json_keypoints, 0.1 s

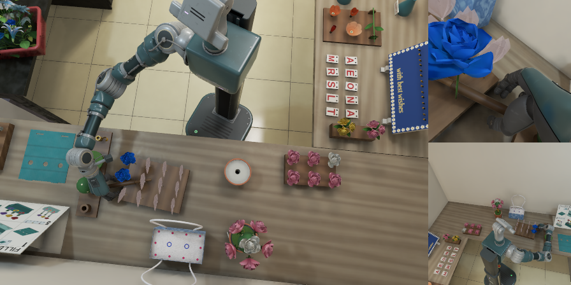R 630 -174 34, -13 17 -98, 79 61 0, 40, tips 15 19 124, 24 74 126, 6 74 125, -10 40 66, -21 39 60. Base. Camera 495 241 1238, -19 -11 -97, -49 87 0
{"arm": {"points": [646.4, -193.8, 151.7, 606.5, -192.4, 34.6, 654.1, -155.4, 34.4], "thumb": [15.1, 19.0, 124.4], "index": [23.5, 74.1, 125.6], "middle": [6.5, 74.5, 125.5], "ring": [-9.7, 39.9, 66.0], "little": [-21.0, 39.0, 59.6]}, "base": [0.0, 0.0, 0.000]}

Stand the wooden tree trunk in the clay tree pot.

{"arm": {"points": [645.5, -193.4, 149.0, 605.8, -192.0, 31.9, 653.1, -155.2, 31.6], "thumb": [15.2, 19.1, 124.4], "index": [24.1, 73.7, 125.7], "middle": [6.2, 74.5, 125.4], "ring": [-9.7, 39.8, 65.9], "little": [-20.8, 39.0, 59.6]}, "base": [0.1, 0.0, 0.000]}
